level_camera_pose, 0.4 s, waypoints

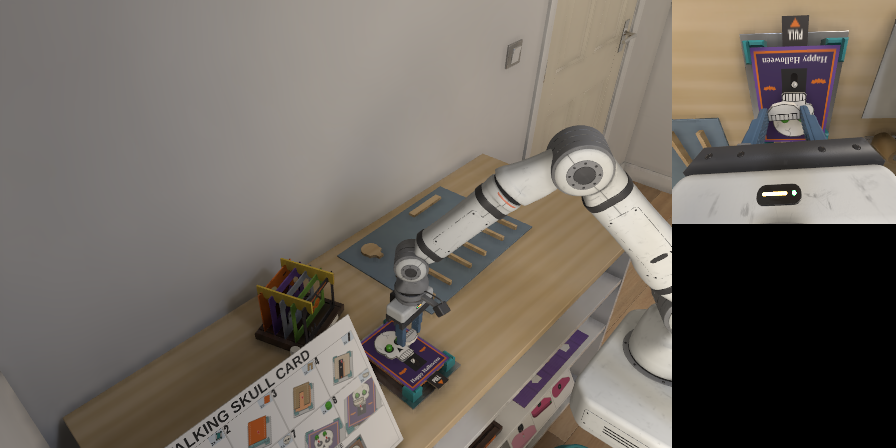R 116 965 867, 0 100 1, -69 1 -73, 45. Base. Camera 1049, -3 59 80, 100 5 0
R529741467500600501431501427045 B500500500

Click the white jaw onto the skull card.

R529747461499600500427500432035 B501500500
